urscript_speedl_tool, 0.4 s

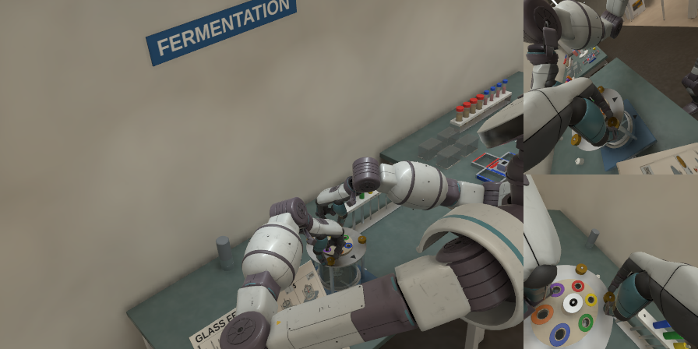R 94 1168 1418, 0 100 2, -82 -1 57, 11, tips 19 36 153, 23 80 155, 9 54 82. L 71 1165 1256, 0 100 1, -83 1 -56, 11, tips 21 -36 153, 23 -81 154, 9 -54 84. Base. Camera 1378, -7 55 83, 99 12 0

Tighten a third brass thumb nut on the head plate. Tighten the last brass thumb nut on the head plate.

speedl(in_tool([0.000, 0.002, 0.002, 0.00, 0.02, -1.42]), a=5) # right
rq_move(224) # right
set_thumb([0.001, -0.010, -0.002]) # right
set_index([-0.003, 0.009, 0.000]) # right
set_middle([0.000, 0.000, 0.000]) # right
speedl(in_tool([0.000, 0.003, -0.003, 0.00, -0.02, -1.45]), a=5) # left
rq_move(227) # left
set_thumb([0.002, 0.008, 0.000]) # left
set_index([0.000, -0.006, 0.001]) # left
set_middle([0.000, 0.000, 0.000]) # left
set_base([0.000, 0.000, 0.000])
